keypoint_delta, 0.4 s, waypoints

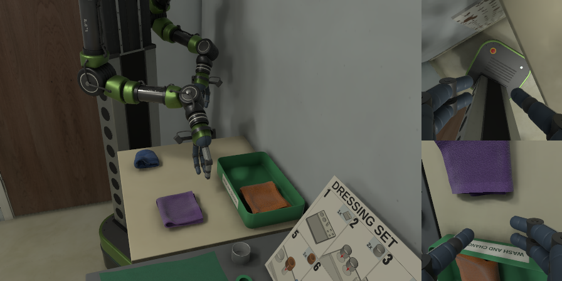R -4 644 909, 11 94 -31, -30 33 89, 43, tips 0 -30 145, 12 31 146, -12 30 146. L -25 628 1354, 0 100 0, -29 0 -96, 46, tips 0 32 146, 12 -31 146, -12 -31 147. Base. Camera 1564, 1 50 86, 100 -2 0

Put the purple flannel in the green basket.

R414531457496510514490502525t500498500i500500501m500502500 L499500500500500496502500504t500500500i500500500m500500500 B500500500
